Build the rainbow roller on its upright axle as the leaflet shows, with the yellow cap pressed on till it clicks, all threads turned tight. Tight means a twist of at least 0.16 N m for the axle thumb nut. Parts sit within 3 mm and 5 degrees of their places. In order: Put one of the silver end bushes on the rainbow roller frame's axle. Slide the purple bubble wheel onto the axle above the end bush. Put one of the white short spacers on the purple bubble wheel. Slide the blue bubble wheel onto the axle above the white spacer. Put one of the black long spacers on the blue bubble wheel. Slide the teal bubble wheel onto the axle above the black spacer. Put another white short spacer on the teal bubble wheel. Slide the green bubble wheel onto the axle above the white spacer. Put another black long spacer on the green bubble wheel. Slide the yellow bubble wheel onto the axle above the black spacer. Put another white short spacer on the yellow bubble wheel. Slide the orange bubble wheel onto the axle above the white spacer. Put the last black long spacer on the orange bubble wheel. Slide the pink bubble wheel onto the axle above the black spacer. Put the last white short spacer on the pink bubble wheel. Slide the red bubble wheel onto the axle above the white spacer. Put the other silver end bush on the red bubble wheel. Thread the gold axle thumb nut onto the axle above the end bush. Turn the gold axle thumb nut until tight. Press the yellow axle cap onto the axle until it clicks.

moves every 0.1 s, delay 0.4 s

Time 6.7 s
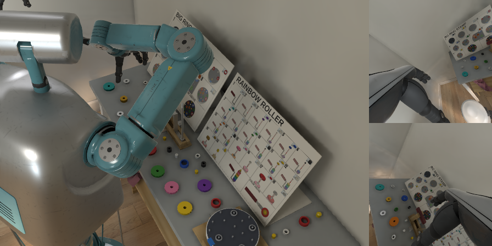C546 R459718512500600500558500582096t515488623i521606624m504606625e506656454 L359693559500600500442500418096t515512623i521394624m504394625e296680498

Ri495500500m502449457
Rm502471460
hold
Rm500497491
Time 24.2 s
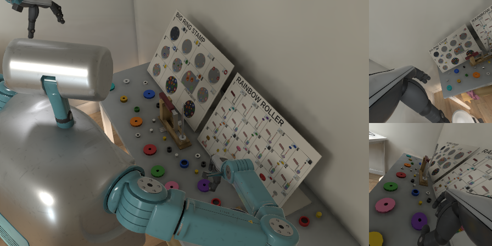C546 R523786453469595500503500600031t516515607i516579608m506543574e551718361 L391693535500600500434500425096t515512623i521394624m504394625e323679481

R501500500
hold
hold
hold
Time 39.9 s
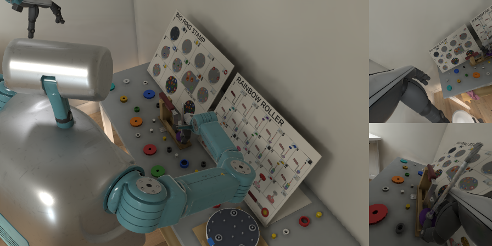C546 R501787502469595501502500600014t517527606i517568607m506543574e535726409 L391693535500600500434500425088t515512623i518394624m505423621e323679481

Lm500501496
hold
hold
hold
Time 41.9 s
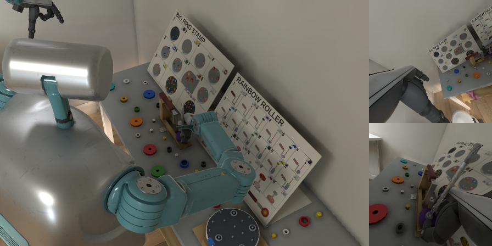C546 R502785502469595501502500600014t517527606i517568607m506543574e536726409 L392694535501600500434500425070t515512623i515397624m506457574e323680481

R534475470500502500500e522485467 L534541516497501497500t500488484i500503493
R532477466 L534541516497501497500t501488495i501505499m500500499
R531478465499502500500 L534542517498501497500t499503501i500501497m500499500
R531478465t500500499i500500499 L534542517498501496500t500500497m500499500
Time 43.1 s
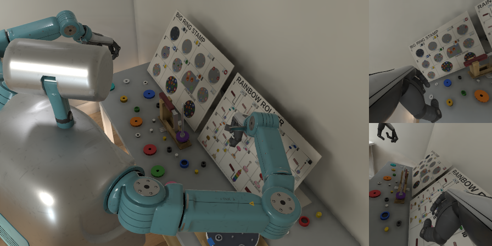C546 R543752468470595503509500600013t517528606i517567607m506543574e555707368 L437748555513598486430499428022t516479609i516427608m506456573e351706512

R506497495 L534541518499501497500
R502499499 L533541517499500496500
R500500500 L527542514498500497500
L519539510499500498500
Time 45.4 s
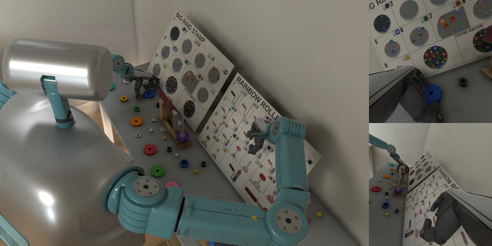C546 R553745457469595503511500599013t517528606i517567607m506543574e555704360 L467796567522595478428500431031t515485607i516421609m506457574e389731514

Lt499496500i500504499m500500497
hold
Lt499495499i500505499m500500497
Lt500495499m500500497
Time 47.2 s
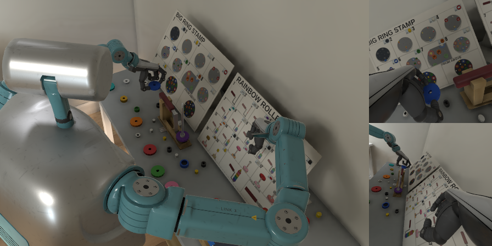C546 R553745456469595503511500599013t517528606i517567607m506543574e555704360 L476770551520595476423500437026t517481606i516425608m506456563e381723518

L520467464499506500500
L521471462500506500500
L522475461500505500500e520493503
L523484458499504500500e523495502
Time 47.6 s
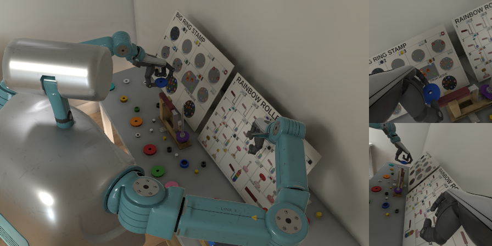C546 R553745457469595503511500599013t517528606i517567607m506543574e555704360 L484754536518595475418500442027t517481606i516425608m506455563e384719519

L524493456499504500500
L522500459500503500500
L519503465500502500500
L514503474
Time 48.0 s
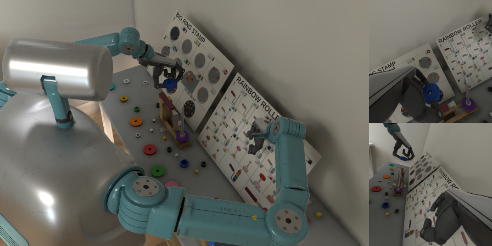C546 R553745457469595503511500599013t517528606i517567607m506543574e555704360 L493743519516595474414500448027t517481606i516425608m506455563e393716520

L509503484499501500500
L504501493
hold
hold
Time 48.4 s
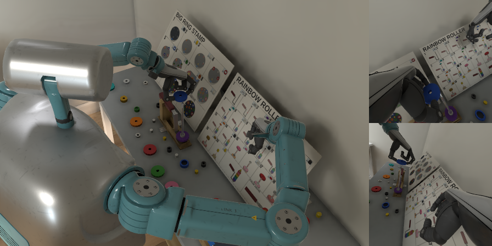C546 R553745456469595503511500599013t517528606i517567607m506543574e555704360 L500743504515595473413500451027t517481606i516425608m506455563e401718519

L500500500
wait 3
L500500500501500500500
hold
hold
L500503501
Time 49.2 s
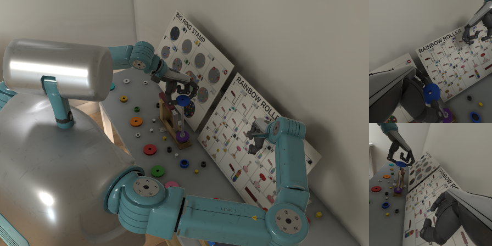C546 R553745457469595503511500599013t517528606i517567607m506543574e555704360 L502744502515595472412500452027t517481606i516425608m506455563e404718518

L499507502
L499512501
L500517501
L500527500
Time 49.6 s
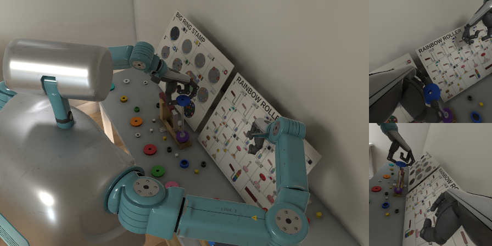C546 R553745457469595503511500599013t517528606i517567607m506543574e555704360 L502744502515595473412500452027t517481606i516425608m506455563e404718518

L500538500
L500544500
L500546500e495517492
L500546500e496516492
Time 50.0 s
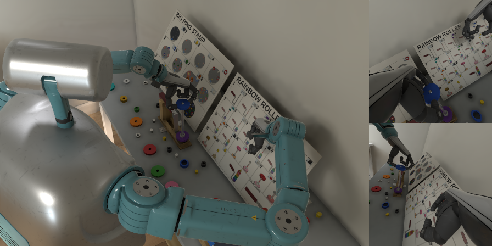C546 R553745456469595504511500599013t517528606i517567607m506543574e555704360 L502752502515595473412500452027t517481606i516425608m506455563e403722517

L500544500
L500537500
L499529500t499497500
L499516500t500499500i500501500
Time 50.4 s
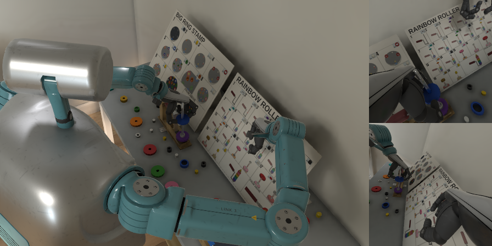C546 R553745456469595504511500599013t517528606i517567607m506543574e555704360 L502772502515595473412500452027t517481606i516425608m506455563e401730514

L500506500t500501500i500499500
Lt500501500
Lt500502500i500498500
Lt499503501i499498501
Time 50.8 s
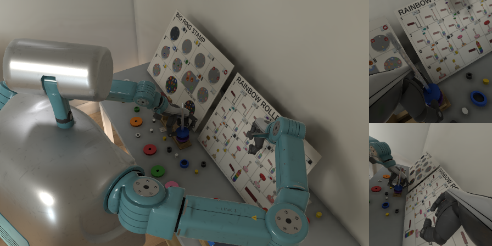C546 R553745457469595503511500599013t517528606i517567607m506543574e555704360 L502785502515595473412500452027t516482607i516424608m506455563e400736510

Lt499503502i499497502
Lm500501502
L500498500m500501505
L500489500m500500506
L500477500m500500506
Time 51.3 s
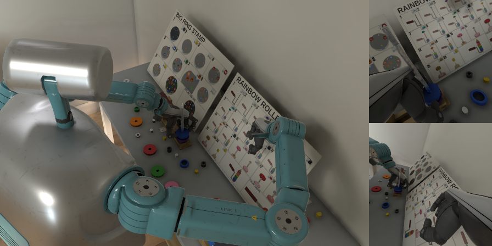C546 R553745457469595503511500599013t517528606i517567607m506543574e555704360 L502785502515595473412500452031t516484607i516422608m506455563e400736510

L500463500m500500506
L499455502m500501505
L494457511e496477513
L488466522t501497498i501503498m500500502
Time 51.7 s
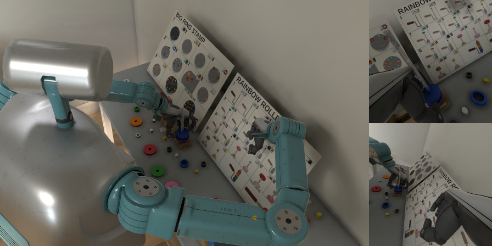C546 R553745457469595503511500599013t517528606i517567607m506543574e555704360 L502781502515595473412500452033t516486609i515420610m506455568e400734511

L481479535t501492498i501508498m500500501
L477490543t502489498i502512498
L476498547t501490499
L476502548t500498500
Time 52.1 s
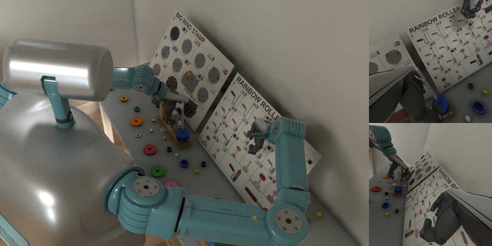C546 R553745456469595504511500599013t517528606i517567607m506543574e555704360 L500764505515595473413500452032t516486609i515420610m506456573e398725516

L476506548i500503500
L476510548t500502500
L478517546t500498499
L480524541t500496499
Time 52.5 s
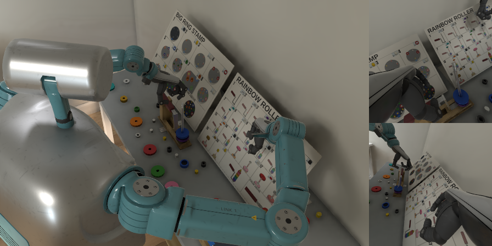C546 R553745457469595504511500599013t517528606i517567607m506543574e555704360 L490760524515595473412500452016t517475607i517431608m506456574e389721519

L484535531t500498499i500503499m500500499
L490543521t500499500i500501500m500500501
L495546510i500501500m500501500e509514494
L498542503t500497499i500503499m500500498
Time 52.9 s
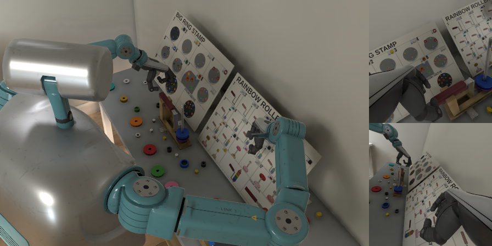C546 R553745457469595504511500599013t517528606i517567607m506543574e555704360 L481766544515595473412500452016t517475606i517433608m506456574e386722518

L500530500t501499500i500499500m500499500
L500519499m500500501
L500509500
hold
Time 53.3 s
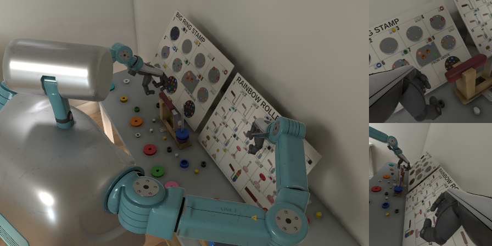C546 R553745457469595503511500599013t517528606i517567607m506543574e555704360 L477784552515595473412500452013t517474606i517434608m506457574e389728516

hold
L500500500
hold
hold
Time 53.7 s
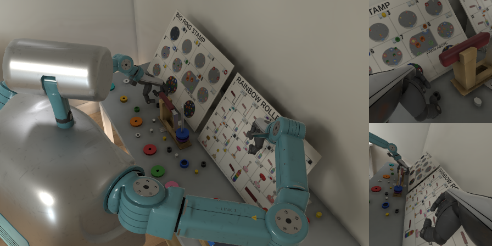C546 R553745457469595503511500599013t517528606i517567607m506543574e555704360 L477791552515595473412500452012t518472606i517434607m506457575e391730515

L500505499
L501510497
L501510497
L501508498
L501508498
L501507498t500498500i500503500
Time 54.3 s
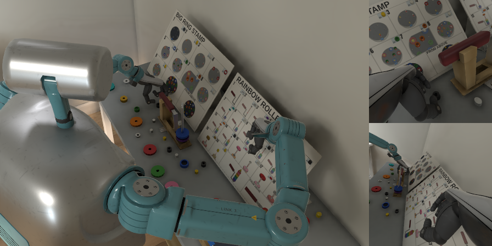C546 R553745457469595503511500599013t517528606i517567607m506543574e555704360 L477792552515595473412500452012t518472606i517434607m506457575e391731514

L501505499t500495500i501505500
L500504500
Li501505500
Li500505500
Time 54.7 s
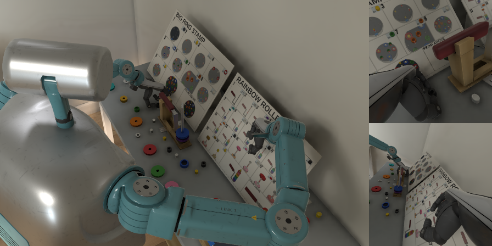C546 R553745457469595503511500599013t517528606i517567607m506543574e555704360 L477796551515595473412500452012t518472606i517434607m506457575e392733513

Lt499502500i499500500
Lt500501499i500501499m500500498
Lt500499499i500501499m500500497
Lm500500497
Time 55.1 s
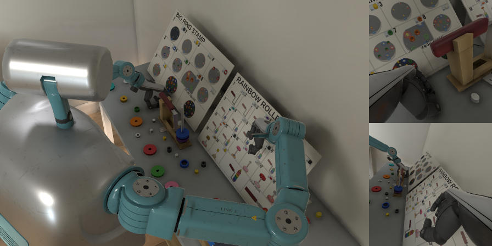C546 R553745456469595504511500599013t517528606i517567607m506543574e555704360 L478797551515595473412500452006t518468606i518439608m506457575e393733513

Lt500497500i500503500m500500497
Lm500500497
L499501500m500500497
L499498500t500497499i501504499m500500497
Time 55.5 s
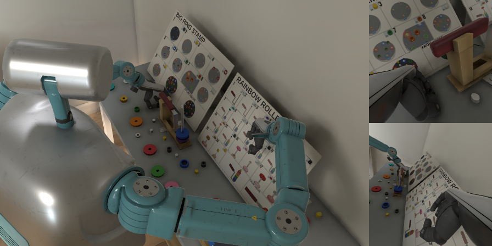C546 R553745456469595503511500599013t517528606i517567607m506543574e555704360 L478797551515595473412500452005t518469605i518440607m506457572e393733513

L499492500
L500480500t500498499m500500497
L500470499t500499500i500503499m500499498
L501464498m500499499
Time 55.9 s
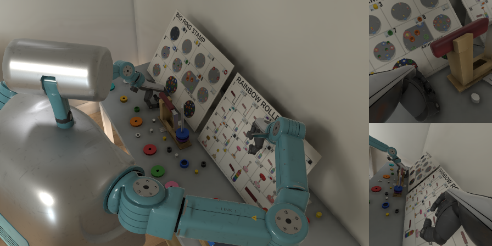C546 R553745457469595503511500599013t517528606i517567607m506543574e555704360 L478797551515595473412500452004t518468606i518440608m506457569e392733513

L502462497m500499501
L504458493t500499499m500500502e491481508
L506454489
L509453483
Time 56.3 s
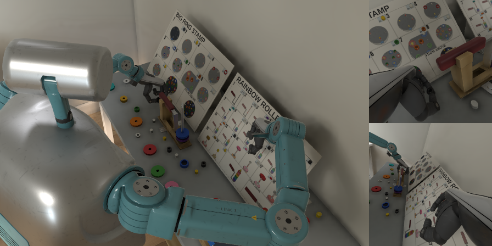C546 R553745457469595504511500599013t517528606i517567607m506543574e555704360 L478787550515595473412500452005t518468606i518440608m506456566e389730515

L512453478499500500500
L515455473
L517460467t500498499i501504498
L520468460m500500499
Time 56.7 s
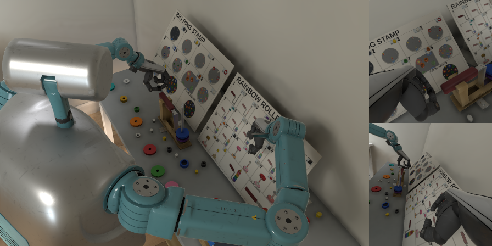C546 R553745456469595503511500599013t517528606i517567607m506543574e555704360 L480766545515595473412500452005t518468606i518440608m506456568e385721519

L522476456i501505498m500500498
L524483454e520495502
L525488454t500497499m500499498
L523494456
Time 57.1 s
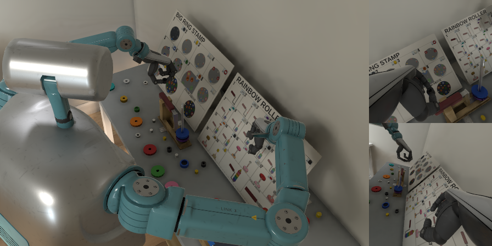C546 R553745457469595503511500599013t517528606i517567607m506543574e555704360 L486750533515595473413500451005t518468606i518440608m506456568e387716520

L521499460
L515503471
L509503482
L504502492t500498499i501504498
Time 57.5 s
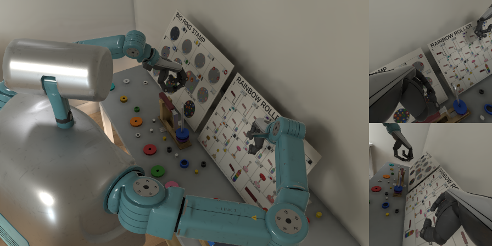C546 R553745457469595503511500599013t517528606i517567607m506543574e555704360 L497743511515595473413500451005t518468606i518440608m506455565e398715520

Lt500499499i500503498m500501501
Lm500501502
hold
Lm500500502
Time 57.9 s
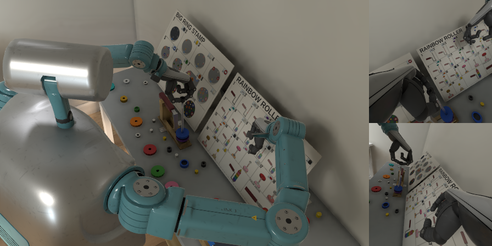C546 R553745457469595503511500599013t517528606i517567607m506543574e555704360 L502744502515595473413500452005t518468606i518440608m506455565e403716519

hold
hold
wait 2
L499504501
L498508501
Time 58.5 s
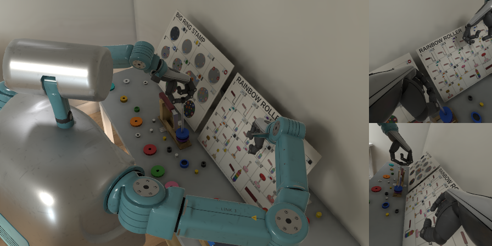C546 R553745457469595503511500599013t517528606i517567607m506543574e555704360 L502744502515595473413500452005t518468606i518440608m506456568e403717519

L499511500
L500515500
L500526500
L500536500
L500541500e495516494
L500543499
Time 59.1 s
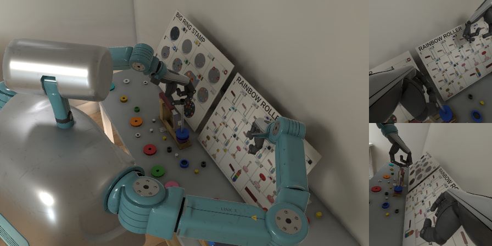C546 R553745457469595503511500599013t517528606i517567607m506543574e555704360 L501748502515595473412500452005t518468606i518440608m506456568e402719518

L500543500
L500542500
L500535500
L500527500i501502499
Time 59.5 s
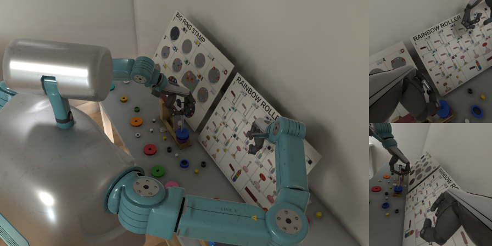C546 R553745457469595503511500599013t517528606i517567607m506543574e555704360 L501763503515595473412500452005t518468606i518440608m506456568e400726516

L500515500i500501500
L500506500t500501500i500499500
Lt500502500
Lt500503501i500498500
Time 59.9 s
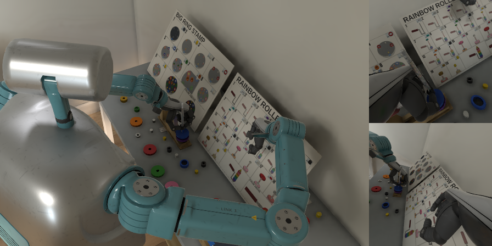C546 R553745457469595503511500599013t517528606i517567607m506543574e555704360 L501780502515595473412500452005t518468606i518440608m506456568e400733512

Lt500503501i500497500
Lt499505500i499494499m500500501
Lt499506500i499493499m500500503
Li499495500m500501505
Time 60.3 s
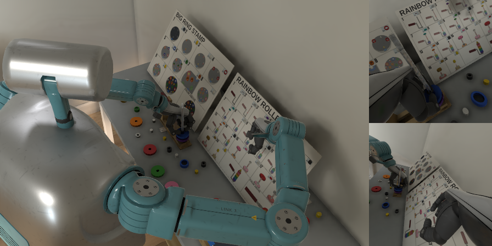C546 R553745456469595503511500599013t517528606i517567607m506543574e555704360 L501783502515595473412500452007t518469606i518439608m506456568e400733512

Lt500502500i500499500
L500499500i500499500m500500504
L500490500t500497499i500502499m500500501
L500478500m500500498
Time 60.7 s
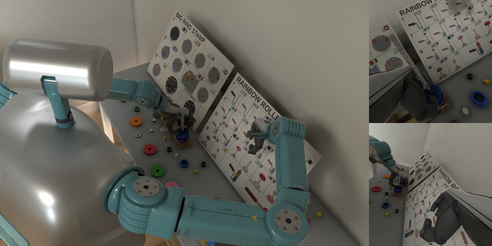C546 R553745457469595503511500599013t517528606i517567607m506543574e555704360 L501783502515595473412500452015t517474606i517432607m506456570e400734512

L499464501m500500497e500482510
L498454503t500501500i500500501m500500501
L491459515t500499500i500502500m500500501
L482471528t500500501i500500501m500500503
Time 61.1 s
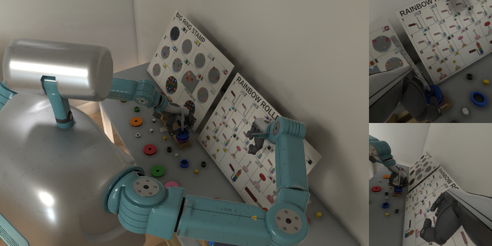C546 R553745457469595503511500599013t517528606i517567607m506543574e555704360 L501780503515595473412500452015t517474606i517432607m506457574e400732513

L473484536500499500500t500502501i500497501
L466494539500498500500t499508502i499492501
L461501539500497500500t498511502i498489501
L460505538500496500500t499510501i499491500
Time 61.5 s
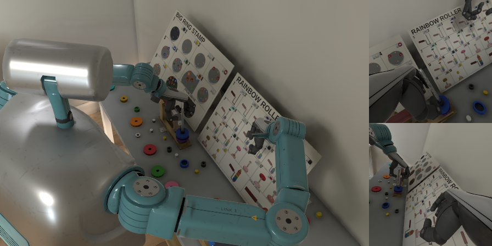C546 R553745456469595504511500599013t517528606i517567607m506543574e555704360 L499763507515595473413500451013t517473606i517434607m506457573e396723518

L459508537500496500500
L459510536500496500500e467490497
L460512536500496500500
L460514536500496500500
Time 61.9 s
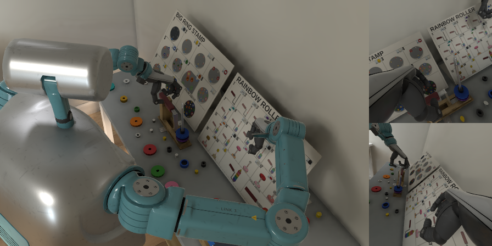C546 R553745457469595504511500599013t517528606i517567607m506543574e555704360 L484760524516595474414500448025t516481608i516425608m506457574e380719519

L460515536500496501500
L461516535500496501500
L461516535500496500500
L461517535500496500500
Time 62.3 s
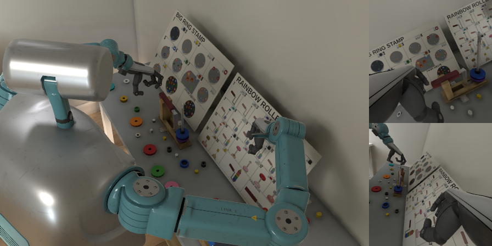C546 R553745457469595504511500599013t517528606i517567607m506543574e555704360 L467765540518595475418501443031t516485608i516422608m506457574e367716517

L460517535500496500500
L461517535500496500500
L461517535500496500500
L462518534500496501500
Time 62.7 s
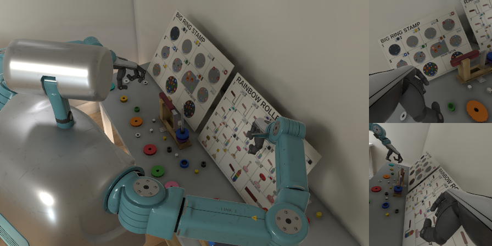C546 R553745457469595504511500599013t517528606i517567607m506543574e555704360 L449772556519595476421500439031t516485608i516422608m506457574e360715515

L467522530501496501500
L474525524501497500500
L485524514500498500500
L494519505e511506501
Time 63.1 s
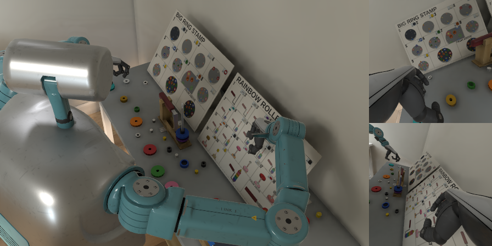C546 R553745457469595504511500599013t517528606i517567607m506543574e555704360 L433779571521595476425500434031t516485608i516422608m506457574e361718514

L498510501501499501500
L500503500
L500501500
hold
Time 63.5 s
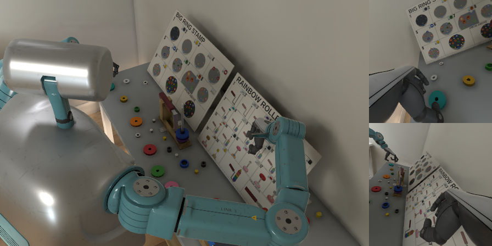C546 R553745457469595503511500599013t517528606i517567607m506543574e555704360 L424789580522595477427500431031t516485608i516422608m506457574e367723514

hold
hold
L501505498
L502509497
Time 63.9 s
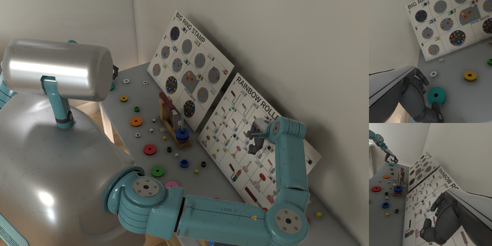C546 R553745457469595503511500599013t517528606i517567607m506543574e555704360 L423791580521595478428500431031t516485608i516422608m506457574e366723514

L502510497
L502508498
L502508499
L502508499t500498499i500503500
L501506499t500495499i500505500
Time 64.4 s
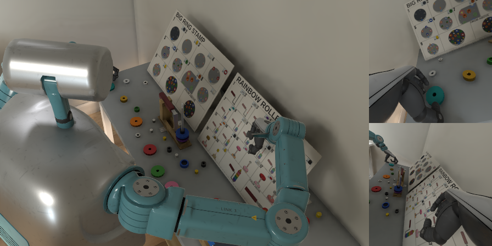C546 R553745457469595503511500599013t517528606i517567607m506543574e555704360 L424793579521595478428500431031t516485608i516422608m506457574e367725514

L500504499
Lt500495499i501505499
Lt500498499i501502499
Lt500496499i501504498m500500497
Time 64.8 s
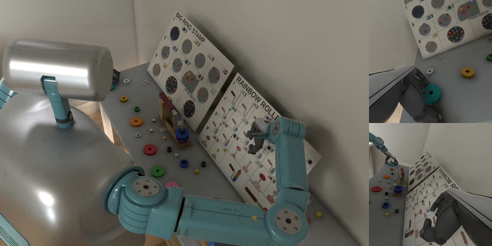C546 R553745457469595503511500599013t517528606i517567607m506543574e555704360 L425796579522595478428500431031t516485607i516422608m506457574e369726513

Lt500495500
Li500505499m500500497
Lm500500497
Lm500500497
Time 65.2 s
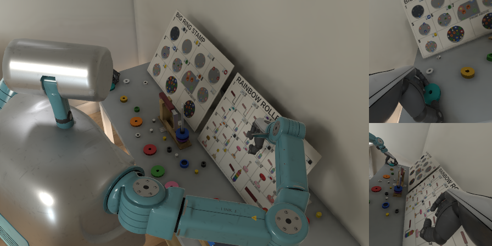C546 R553745456469595504511500599013t517528606i517567607m506543574e555704360 L425797579522595478428500430026t517482606i517425608m506457574e369726513

L500498500
L500493499m500500497
L502482497
L506474493t500496499m500500497
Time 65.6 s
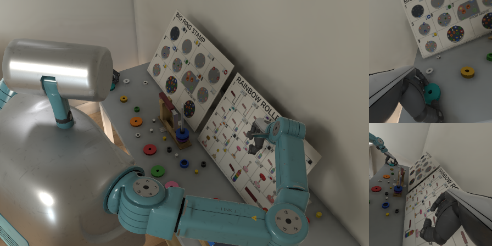C546 R553745456469595504511500599013t517528606i517567607m506543574e555704360 L425797579521595478428500431026t517482606i516425607m506457570e369726513

L517472484500502500500
L528474474500503500500m500500497
L534475468500504499500
L535476467499504499500
